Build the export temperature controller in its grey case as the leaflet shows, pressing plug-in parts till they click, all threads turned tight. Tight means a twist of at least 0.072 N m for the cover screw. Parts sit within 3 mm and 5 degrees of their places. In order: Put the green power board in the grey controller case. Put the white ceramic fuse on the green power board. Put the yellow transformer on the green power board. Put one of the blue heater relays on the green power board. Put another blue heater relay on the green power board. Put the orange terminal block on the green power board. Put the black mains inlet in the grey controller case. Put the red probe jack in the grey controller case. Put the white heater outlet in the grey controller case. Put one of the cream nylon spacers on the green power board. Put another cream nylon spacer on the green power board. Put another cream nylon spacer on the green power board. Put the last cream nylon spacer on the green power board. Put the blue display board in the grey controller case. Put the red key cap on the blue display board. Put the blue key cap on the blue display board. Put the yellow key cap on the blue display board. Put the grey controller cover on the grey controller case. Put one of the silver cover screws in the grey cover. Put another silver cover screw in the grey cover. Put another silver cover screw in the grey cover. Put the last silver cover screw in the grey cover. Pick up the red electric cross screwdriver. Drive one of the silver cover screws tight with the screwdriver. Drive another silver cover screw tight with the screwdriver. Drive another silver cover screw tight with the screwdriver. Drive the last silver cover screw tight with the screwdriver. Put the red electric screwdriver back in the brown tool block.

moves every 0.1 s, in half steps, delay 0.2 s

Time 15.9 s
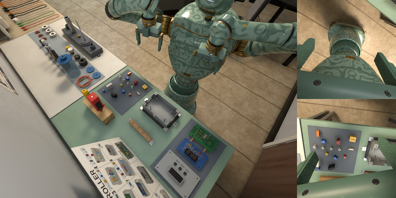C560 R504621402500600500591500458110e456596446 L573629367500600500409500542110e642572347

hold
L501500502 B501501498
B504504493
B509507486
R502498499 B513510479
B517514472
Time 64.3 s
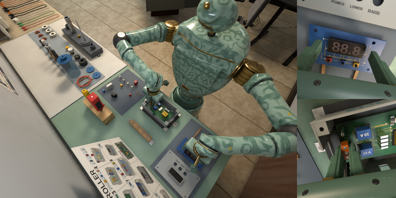C560 R510681348500600499571499430011e468616406 L558681273500600499429501570086e629615278

R502512501
R500518500
R500518500502500501500
hold
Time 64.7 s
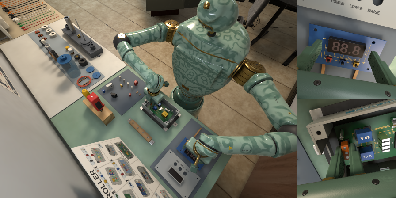C560 R510683348499600498571499429011e468617406 L558681273500600499429501570086e629615278

R500508500
R500500500
R502498501
hold
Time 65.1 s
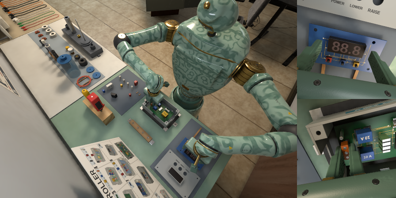C560 R510683348499600499571500429011e468617405 L558681273500600499429501570086e629615278

hold
hold
R500498500500500500510
R500498500500500500505
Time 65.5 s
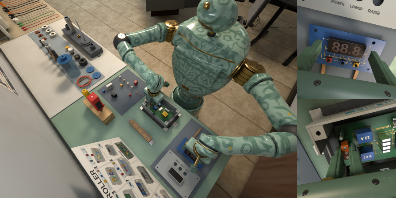C560 R510683348499600499571500429011e468617405 L558681273500600499429501570086e629615278

hold
hold
R501496503
R501482503
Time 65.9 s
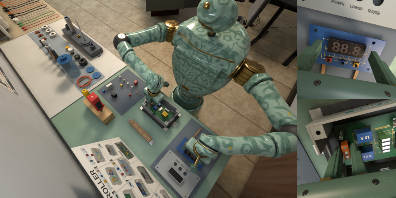C560 R510683348499600499571500429016e468617405 L558681273500600499429501570086e629615278

R500464500
R500444500
R496428502500502500500
R467428509500516500500
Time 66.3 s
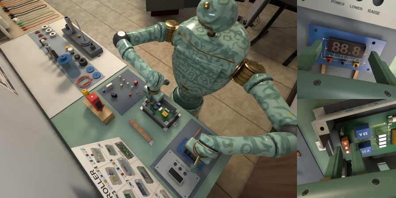C560 R510677348499600499571500429016e468615406 L558681273500600499429501570086e629615278

R432442519500534500500
R404470525501548498500
R387494528501556498517
R383504530500558500500
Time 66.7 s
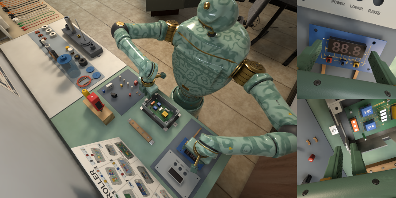C560 R500663351499600499557499418016e466606413 L558681273500600499429501570086e629615278

R383506530500558500500
R383506530500558500500
R383506530502558501500
R386514529502556501500
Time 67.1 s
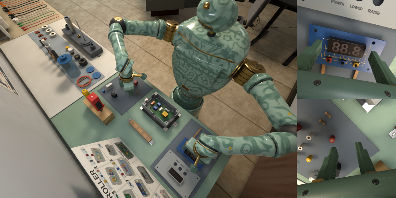C560 R477664356500600499522499402033e462608427 L558681273500600499429501570086e629615278

R396524526501552503500
R429546520501536503500
R462560510501518503500
R483548503499508502500
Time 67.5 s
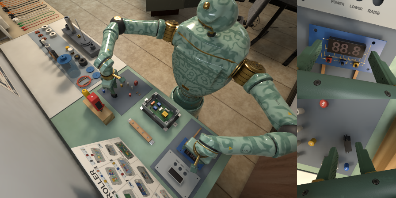C560 R450668363501600499476499403033e461611435 L558681273500600499429501570086e629615278

R497526501
hold
hold
hold
